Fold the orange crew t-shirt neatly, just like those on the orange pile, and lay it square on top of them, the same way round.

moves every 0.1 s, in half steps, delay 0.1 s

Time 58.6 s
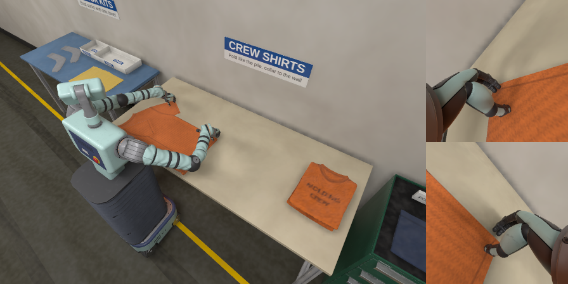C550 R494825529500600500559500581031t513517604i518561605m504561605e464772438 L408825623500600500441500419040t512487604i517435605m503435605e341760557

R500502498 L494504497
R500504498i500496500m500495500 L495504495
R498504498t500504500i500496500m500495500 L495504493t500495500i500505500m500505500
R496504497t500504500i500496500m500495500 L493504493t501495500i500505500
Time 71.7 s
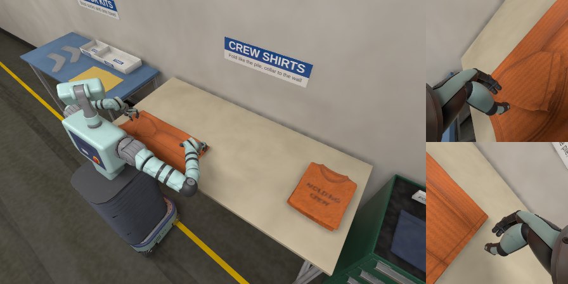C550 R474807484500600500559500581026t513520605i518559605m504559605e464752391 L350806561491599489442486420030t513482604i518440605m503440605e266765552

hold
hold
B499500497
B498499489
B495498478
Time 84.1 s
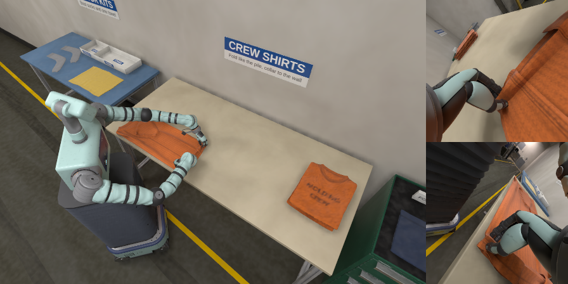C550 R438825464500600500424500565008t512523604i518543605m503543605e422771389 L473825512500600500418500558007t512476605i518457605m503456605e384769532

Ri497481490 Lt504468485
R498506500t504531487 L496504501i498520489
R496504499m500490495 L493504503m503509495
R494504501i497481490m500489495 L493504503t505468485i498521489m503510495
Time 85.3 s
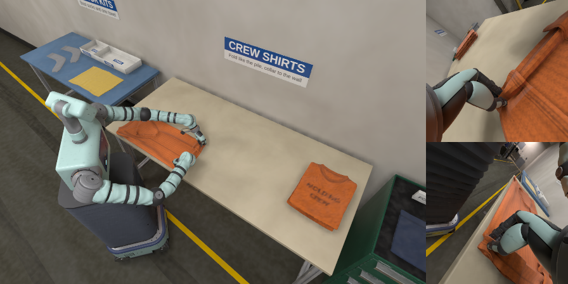C550 R436825465500600500424500565004t511524604i518540605m503541605e422771389 L471825513501600500419501558002t512473605i518459605m502459605e382770534

R491506503 L491506505m502512494
R493506503 L491506507
R493506503i497480489 L491506507
R491506503 L491506505
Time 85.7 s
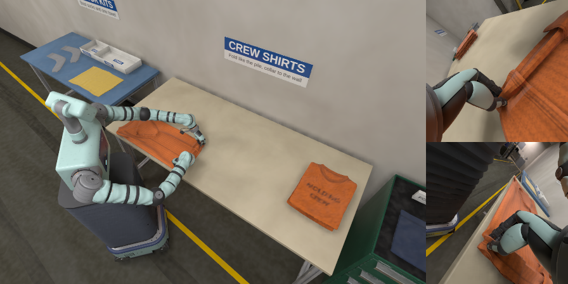C550 R435825466500600500424500565004t511524604i518540605m503541605e422771390 L470825514501600500419501558002t512473605i518459605m503459605e380770535

R491506503 L491506505
Rt506536485
R496506501
Rm502488494
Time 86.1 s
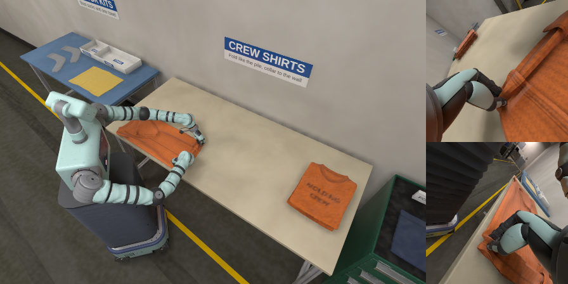C550 R434825467500600500424500565004t511523605i518539604m503541605e422771390 L469825515501600500418501558002t512473605i518459605m503460606e379770536

Ri497480488
Rt506536484
hold
Rm502488493
hold
R498506500
hold
R498504500 L496504501
R496496497 L494496501
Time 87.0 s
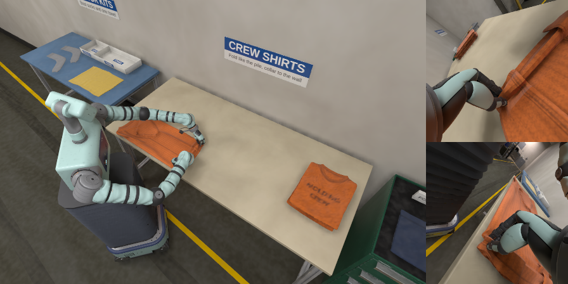C550 R434825467500600500424500565004t511523605i518539604m502540606e422771390 L469825515501600500418501558002t512473605i518459605m503460606e380770536

R494486497500500500500 L494486499
R494478499498500498500 L494478499498500498500
R492474501 L492472501
R490470502 L490468500498500498500
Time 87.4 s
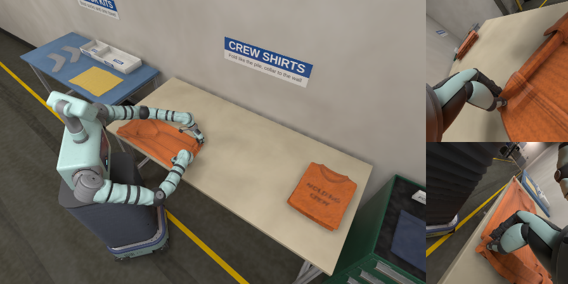C550 R433822467501600499424502565004t511524605i518539604m502540606e423771389 L468822515501600499418501558001t512473605i518459605m503460606e378770538

R490466502498500498500 L489466504498500498500
R487462506 L487462508498500498500
R482458509498500498500 L482458509498500498500
R478454513496500497500 L478454513496500497500
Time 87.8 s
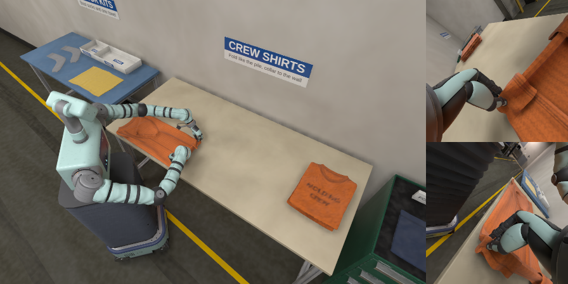C550 R431814469503600498424503565004t511524605i518539604m502540606e424767388 L466814517503600498418504558001t512473605i518459605m503460606e375768543

R473452516496500497500 L473450516497502495500
R469448519498500498500 L467446519497502495500
R464444523498500498500 L462444523496500497500
R458442526496500497500 L458442526496500497500
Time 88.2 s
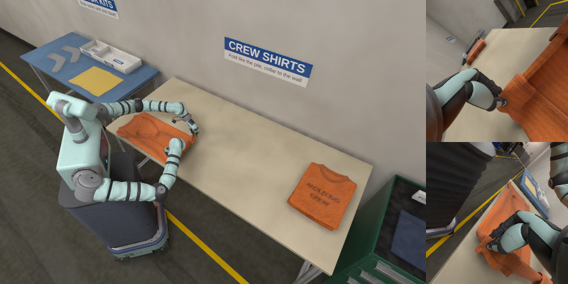C550 R425803473505600496424507565003t511523605i518539604m502540606e427762390 L460803521506600496419508558001t512473605i518459605m503460606e369765550

R453440529496500497500 L453440529496500497500
R448440533498500498500 L450440535496500497500
R446442534498500498500 L448440537496500497500
R444442534496500497500 L444442536498500498500
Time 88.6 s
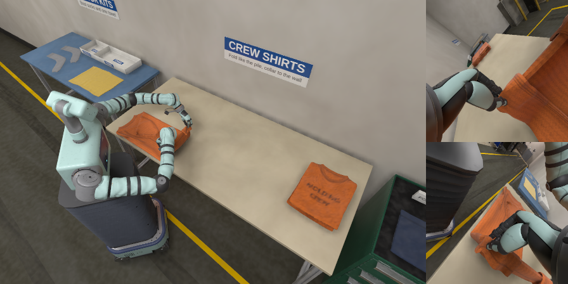C550 R414791480508599493425510565003t511523605i518539604m502540606e429754397 L450791528509599494419511558001t512473605i518459605m503460606e358759559

R442444536497500495500 L442446538498500498500
R442448538 L442448538496500497500
R442450538498500498500 L442450538496502497500
R444456536498500498500 L442454538496502497500
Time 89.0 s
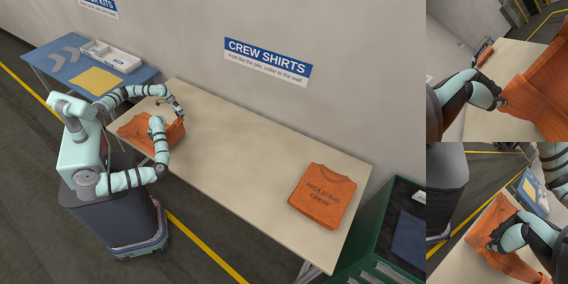C550 R402779489511599491425514565003t511523605i518539604m502540606e429745408 L437779537512599492419514557001t512473605i518458605m503460606e345751566

R446460534498500498500 L444460536496500497500
R448464533e476476549 L448464535
R453470529500500498500e475480545 L452468533498500500500
R458474526500500498500e476480541 L457474528498500498500e459486502
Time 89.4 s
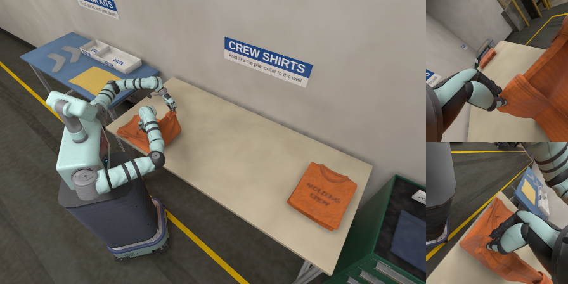C550 R390771498512599489425517564003t511523605i518538604m502540606e424737419 L425771545514599490420517557001t512473605i518458605m503460606e331742569

R462478523498500498500 L462478525
R467484519e482472528 L466482521498500500500
R471488516500500498500e485468522 L471486518
R483492507e490480513 L482492509
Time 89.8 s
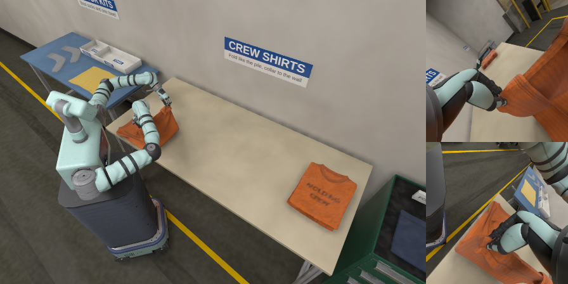C550 R383767503514598487425519564003t511523605i518538604m502540606e420731427 L417767551515598489420519557001t512473605i518458605m503460606e323739569

L494496501500500500500
R501496496t506537484
hold
hold
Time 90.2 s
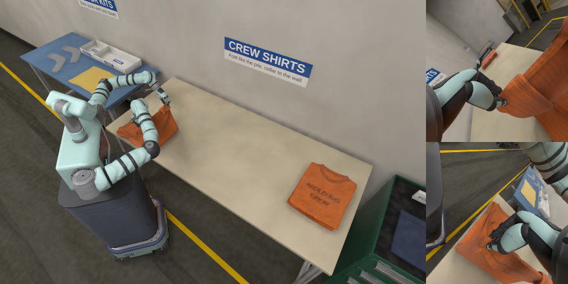C550 R382767504514598488425519564003t511523605i518538604m502540606e419728428 L416767552515598489420519557001t512473605i518458605m503460606e321739569

hold
hold
hold
hold
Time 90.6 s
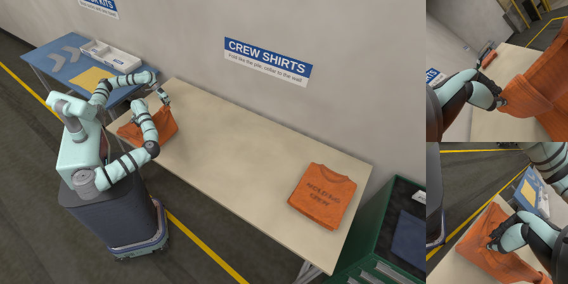C550 R381767504514598488425519564003t511524605i518539604m502540606e419728428 L416767552515598489420519557001t512473605i518458605m503460606e321739569

hold
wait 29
L499496496
hold
R501496494 L501496496 B499501500
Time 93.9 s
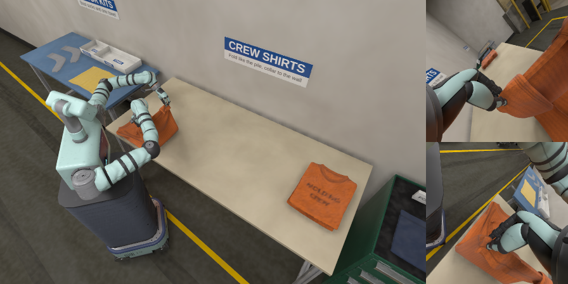C550 R381767504514598488425519564003t511524605i518539604m502540606e419728428 L416767552515598489420519557001t512473605i518458605m503460606e321739569

R503496494 L503496494 B498502500
R503498494 L503496494 B498502500
R503498492 L503496494 B498503500
R505496491 L505496491 B497504500
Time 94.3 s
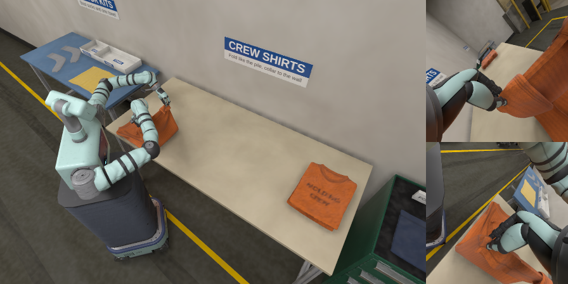C550 R382767504514598488425519564003t511524605i518539604m502540606e419728428 L416767552515598489420519557001t512473605i518458605m503460606e321739569

R507496491 L507496491 B496504500
R507498491 L507496491 B496504500
R510498489 L508496489 B496505500
R512496488 L510496487 B495506500
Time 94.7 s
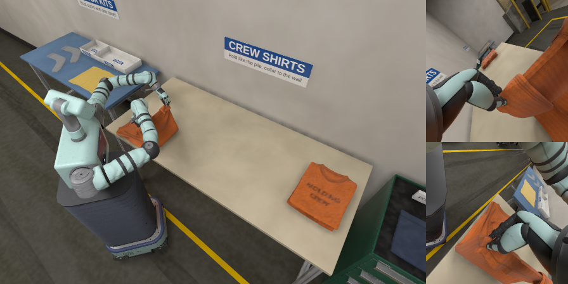C550 R382767504514598488425519564003t511524605i518539604m502540606e418729428 L416767552515598489420519557001t512473605i518458605m503460606e321739571

R512496488 L512496488 B494507500
R512498488 L512496488 B494507500
R512498486 L512496486 B494507500
R515496484 L515496484 B493508500
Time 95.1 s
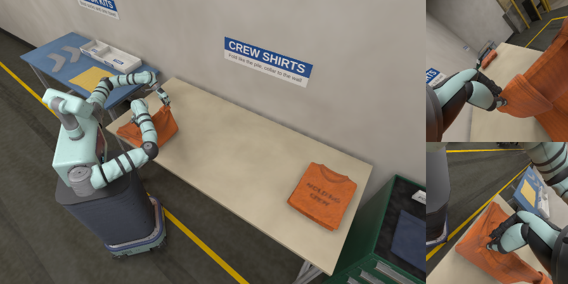C550 R381767504514598488425519564003t511524605i518539604m502540606e417729428 L416767552515598489420519557001t512473605i518458605m503460606e321739573

R517496482 L517496484 B493508500
R517498484 L517496484500500498500 B493508500
R519498483 L519496483 B492509500
R519496483 L519496483 B491510500
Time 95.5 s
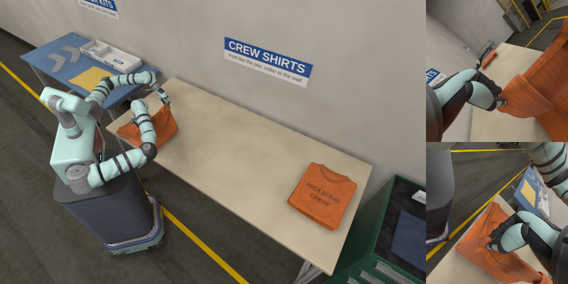C550 R382767503514598488425519564003t511524605i518539604m502540606e415730427 L417767552515598489420519557001t512473605i518458605m503460606e321740576

R519496483 L519496483 B491510500
R519496483 L519496483 B491510500
R521498481 L521496481 B491511500
R523498479 L521496479 B491511500
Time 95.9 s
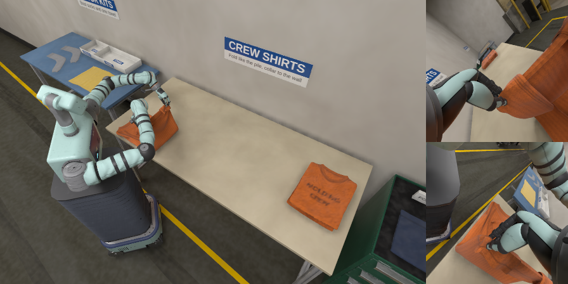C550 R381767504514598488425519564003t511524605i518539604m502540606e413730426 L416767552516598489420519557001t512473605i518458605m503460606e321742579

R523496479 L523496479 B490511500
R523496479 L523496479 B490512500
R521496479 L521496479 B490512500
R523496479 L523496479 B490512500
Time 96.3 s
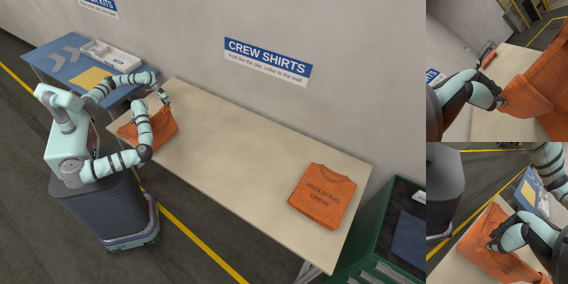C550 R382767503514598488425519564003t511524605i518539604m502540606e410731426 L417767551515598489420519557001t512473605i518458605m503460606e322743582

R524498477 L526496478 B489512500
R526498478 L526496478 B489512500
R524496477 L524496477 B489513500
R526496478 L524496477 B489513500
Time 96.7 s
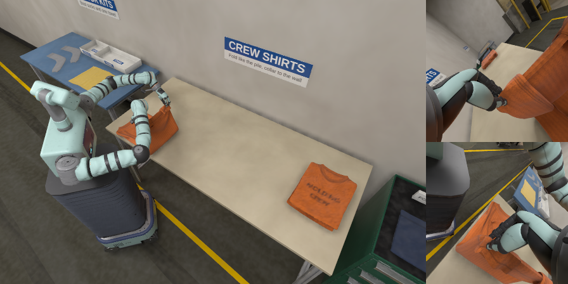C550 R382767503514598488425519564003t511524605i518539604m502540606e406731425 L417767551515598489420519557001t512473605i518458605m503460606e323745585

R526498478 L525496480 B489513500
R526498478m502487493 L526496478 B489513500
R526496478 L526496478 B489513500
R526496476 L526494478 B489513500
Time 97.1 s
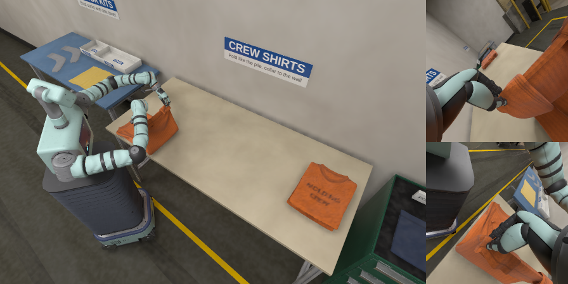C550 R382767503514598488425519564003t511524605i518539604m503541606e401732424 L417767551515598489420519557001t512473605i518458605m503460606e324746587

R526496478 L524496477 B489513500
R526496478m501487492 L524496477 B489512500
R524498477 L526496478i497522488 B489512500
R526498478 L526496476 B489513500
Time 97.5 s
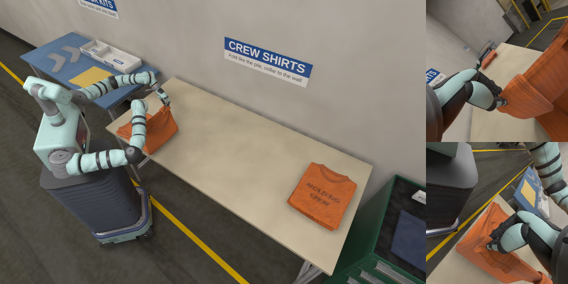C550 R382767503514598488425519564003t511524605i518539604m504540606e396732424 L416767551515598489420519557001t512473605i518458605m503460606e324747588

R523496479 L524496477 B489513500
R523496479 L523496481 B489512500
R523496479 L523496479 B490512500
R524498477 L524496477 B490512500
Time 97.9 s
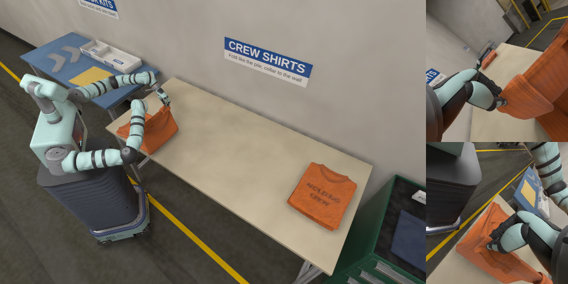C550 R381767503514598488425519564003t511524605i518539604m503540606e391732424 L416767551515598488420519557001t512473605i518458605m503460606e325748589

R526498478 L524496477 B490511500
R521496481 L521496481 B490511500
R519496481 L521494481 B491511500
R521498481 L519496481 B491511500
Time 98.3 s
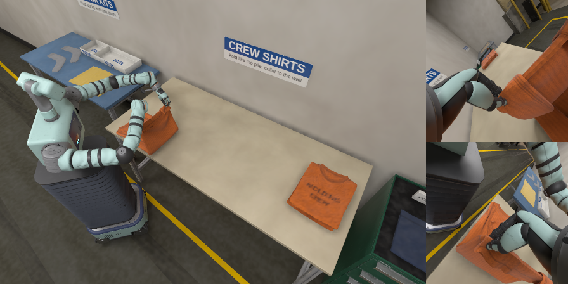C550 R382767503514598488425518564003t511524605i518539604m503540606e386732425 L417767551515598489420519557001t512473605i518458605m503460606e325748590

R521498481 L521496481 B491510500
R519496483 L519496483 B491510500
R519496483 L517496482 B492510500
R517496482 L517496482 B492509500
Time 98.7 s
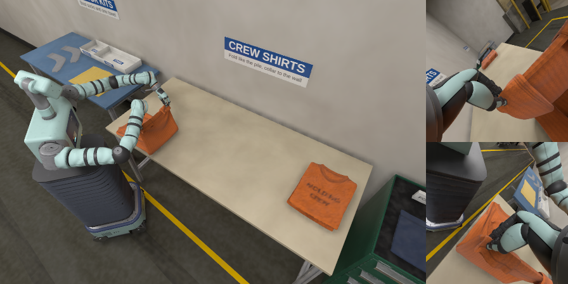C550 R382767503514598488425519564003t511524605i518539604m503540606e381732425 L416767551515598489420519557001t512473605i518458605m503460606e325747590

R517498484 L517498484 B492508500
R517498484 L515496484 B493508500
R515496484 L515496484 B494508500
R512496486 L514496486 B494507500
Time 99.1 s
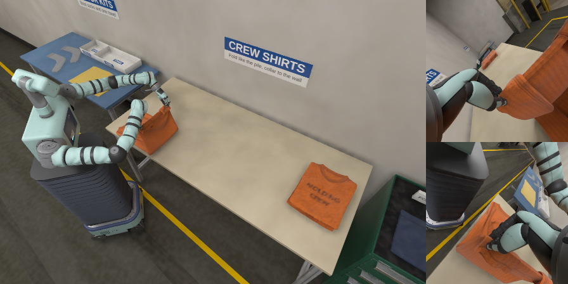C550 R382767503514598488426519564003t511524605i518539604m503540606e377732426 L416767551516598489420519557001t512473605i518458605m503460606e324747589

R512498488 L512496488 B494507500
R512498488 L510496489 B494506500
R510496489 L510496489 B495506500
R508496489 L508496487 B496505500
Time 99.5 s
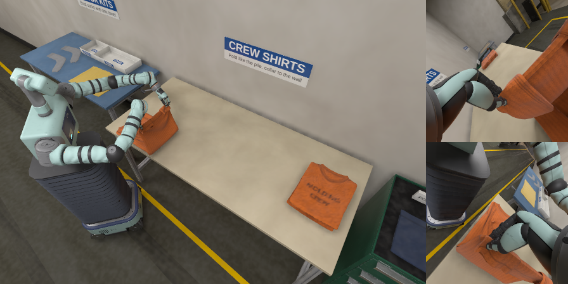C550 R381767503514598488425519564003t511524605i518539604m503540606e374732427 L416767551515598489420519557001t512473605i518458605m503460606e324747589

R507498491 L507496491 B496504500
R507498491 L507496491 B497504500
R505496493 L505496493 B497504500
R503496494 L503498494 B497503500
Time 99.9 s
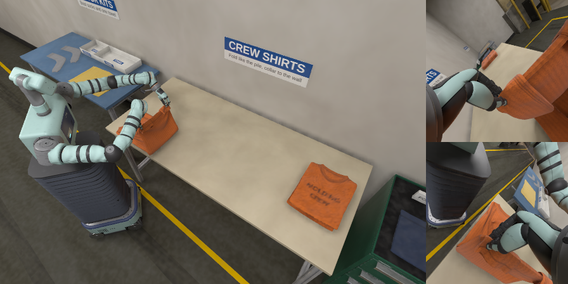C550 R382767503514598488425519564003t511524605i518539604m503540606e372732428 L416767551516598489420519557001t512473605i518458605m503460606e324746589

R501496494 L501496496
L501494496 B499501500
L501496494
R500498498
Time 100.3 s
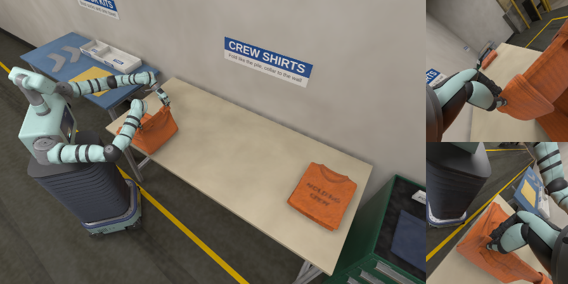C550 R381767502514598488425519564003t511524605i518539604m503540606e371732428 L416767551516598489420519557001t512473605i518458605m503460606e324746588

L498496498
hold
hold
hold
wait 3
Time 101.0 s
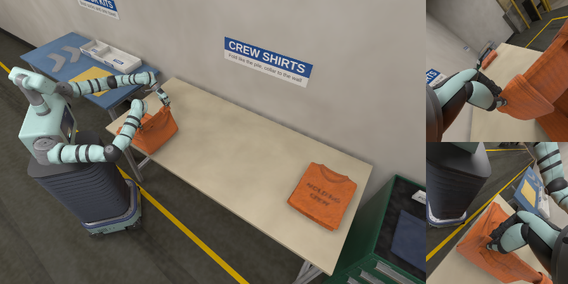C550 R382767503514598488425519564003t511524605i518539604m503540606e371732428 L416767551516598489420519557001t512473605i518458605m503460606e324746588

hold
R487500508 L487500508
R475504518498500498500 L475504520
R466508525 L466508525498502498500
R462512526498500498500 L462510526
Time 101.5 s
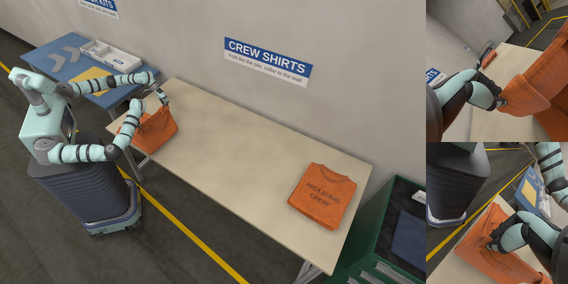C550 R378768505515598487426520564003t511524605i518539604m503540606e371732430 L413768553516598489420520557001t512473605i518458605m503460606e321747591

R457516528498500498500 L457516528498500498500
R453518529498500498500 L453520529498500498500
R448524533498500498500 L448524533498500498500
R446528534498500498500 L446528536498500498500
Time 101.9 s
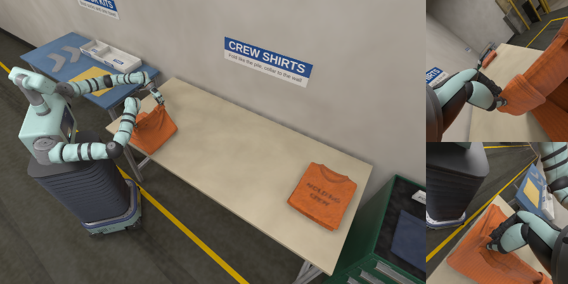C550 R369772512517597485426522564003t511523605i518538604m503540606e370734435 L404772561518597487421522557001t512473605i518458605m503460606e311751598

R444532536499500496500 L444532538496500497500
R442536538499500496500 L442536538496500497500
R442540538498500498500 L442540538498500498500
R442542536498500498500 L442544538498500498500
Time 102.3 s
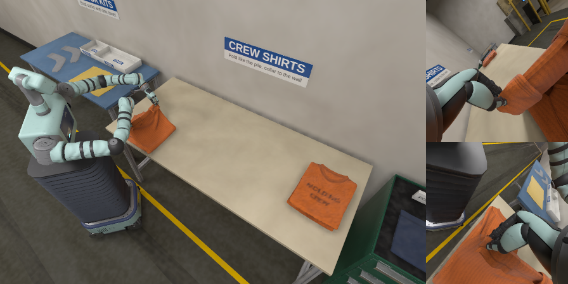C550 R357781521519597483427526563003t511523605i518538604m503540606e368738443 L391780570521597486421526556001t512473605i518458605m503460606e297756605

R444546534499500496500 L444546536496502497500
R446546534499500496500 L446546534496502497500
R448546533499500496500 L448548533499500496500
R451548529499500496500 L453548531499500496500
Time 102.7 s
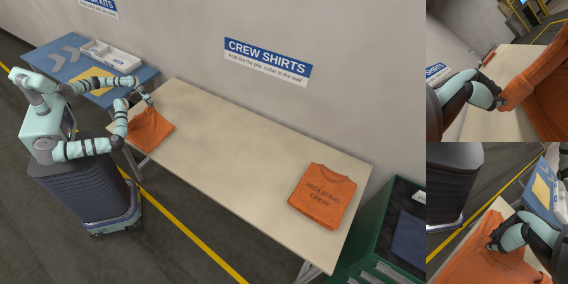C550 R345792530522596481427529562003t511523605i518538604m503540606e364744453 L379791578523596483422529556001t512473605i518458605m503460606e282761608

R458548526498500498500 L458548526498500498500
R462544525498500498500 L462546523496500497500
R467542519499500496500 L467542519
R471540516499500496500 L471540516498500498500
